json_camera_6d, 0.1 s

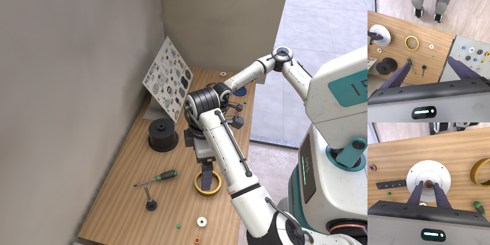R 160 46 1240, 4 66 75, -49 67 -56, 38. L 52 127 763, 4 66 75, 14 74 -66, 128. Base. Camera 1052, -4 -66 -75
{"right": {"position": [0.160, 0.046, 1.240], "rotation": [0.869, 0.352, -0.348, -0.493, 0.666, -0.559], "gripper": 0.038}, "left": {"position": [0.052, 0.127, 0.763], "rotation": [0.990, -0.126, 0.061, 0.135, 0.743, -0.655], "gripper": 0.128}, "base": [0.000, 0.000, 0.000]}

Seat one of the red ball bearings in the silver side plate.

{"right": {"position": [0.160, 0.044, 1.238], "rotation": [0.869, 0.350, -0.349, -0.493, 0.667, -0.559], "gripper": 0.038}, "left": {"position": [0.052, 0.127, 0.763], "rotation": [0.990, -0.126, 0.061, 0.135, 0.743, -0.655], "gripper": 0.128}, "base": [0.000, 0.000, 0.000]}
